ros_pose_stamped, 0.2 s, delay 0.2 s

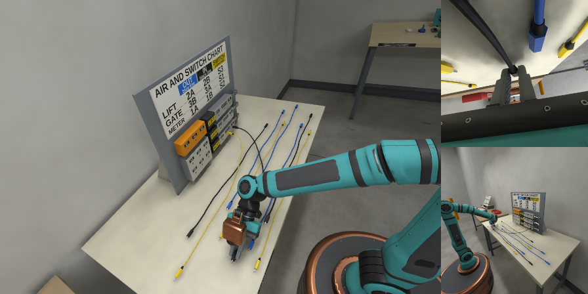R 555 148 26, 12 75 -65, -99 16 1, 14. Camera 409 413 756, 34 -68 -65, -93 -34 -13
pose: {position: {x: 0.5553, y: 0.1484, z: 0.0257}, orientation: {x: -0.589, y: 0.693, z: 0.271, w: 0.315}}
gripper: {position: 0.0135}

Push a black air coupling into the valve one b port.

pose: {position: {x: 0.5947, y: 0.0950, z: 0.0673}, orientation: {x: -0.462, y: 0.784, z: 0.211, w: 0.357}}
gripper: {position: 0.0000}
